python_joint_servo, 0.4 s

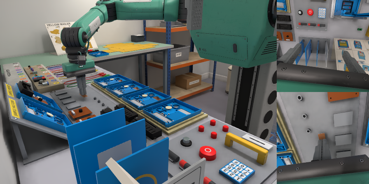R joints 94 42 -106 95 -88 76 -45, 616 -227 27, 0 0 -100, 99 14 0, 0. L joints 115 61 -94 101 -74 105 -138, 545 365 293, 0 0 -100, 0 100 0, 110. Torso joints 562. Camera 755 533 307, -42 -83 -37, -88 47 -5
right.servo_j([1.638, 0.731, -1.858, 1.667, -1.544, 1.323, -0.788])
right.gripper.move(0.000)
left.servo_j([2.015, 1.059, -1.647, 1.764, -1.294, 1.831, -2.407])
left.gripper.move(0.110)
torso.move(0.562)

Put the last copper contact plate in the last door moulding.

right.servo_j([1.695, 0.685, -1.860, 1.805, -1.524, 1.344, -0.613])
